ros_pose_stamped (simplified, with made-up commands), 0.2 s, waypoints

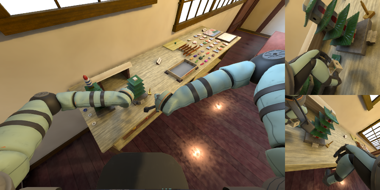R 420 -79 124, -1 0 -100, 100 0 -1, 28, tips 13 11 91, 13 67 92, 5 37 62. L 478 129 64, -5 19 -98, -97 -25 0, 16, tips 14 -18 91, 15 -58 92, 5 -37 56. Base. Head 0 46. Camera 141 0 596, 60 0 -80, 0 -100 0
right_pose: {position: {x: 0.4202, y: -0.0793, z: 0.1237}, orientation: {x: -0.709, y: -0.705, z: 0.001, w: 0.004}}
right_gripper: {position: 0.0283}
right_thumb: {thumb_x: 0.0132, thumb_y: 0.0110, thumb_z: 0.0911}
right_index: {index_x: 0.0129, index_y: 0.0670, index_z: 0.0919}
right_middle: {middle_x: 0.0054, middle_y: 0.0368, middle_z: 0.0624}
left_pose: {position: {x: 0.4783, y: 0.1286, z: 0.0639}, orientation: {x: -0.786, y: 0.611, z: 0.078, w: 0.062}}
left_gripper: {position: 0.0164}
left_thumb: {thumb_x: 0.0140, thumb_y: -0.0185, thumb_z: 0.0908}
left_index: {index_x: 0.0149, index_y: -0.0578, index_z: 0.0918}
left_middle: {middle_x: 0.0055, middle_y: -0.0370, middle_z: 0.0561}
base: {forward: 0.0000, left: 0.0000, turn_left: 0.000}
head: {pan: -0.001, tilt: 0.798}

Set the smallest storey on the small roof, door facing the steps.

right_pose: {position: {x: 0.4201, y: -0.0796, z: 0.1241}, orientation: {x: -0.710, y: -0.704, z: 0.000, w: 0.002}}
right_gripper: {position: 0.0274}
right_thumb: {thumb_x: 0.0132, thumb_y: 0.0111, thumb_z: 0.0911}
right_index: {index_x: 0.0128, index_y: 0.0665, index_z: 0.0919}
right_middle: {middle_x: 0.0054, middle_y: 0.0369, middle_z: 0.0621}
left_pose: {position: {x: 0.4790, y: 0.1288, z: 0.1001}, orientation: {x: -0.684, y: 0.722, z: 0.068, w: 0.073}}
left_gripper: {position: 0.0014}
left_thumb: {thumb_x: 0.0140, thumb_y: -0.0225, thumb_z: 0.0890}
left_index: {index_x: 0.0155, index_y: -0.0509, index_z: 0.0890}
left_middle: {middle_x: 0.0055, middle_y: -0.0370, middle_z: 0.0531}
base: {forward: 0.0002, left: 0.0000, turn_left: 0.000}
head: {pan: 0.004, tilt: 0.806}
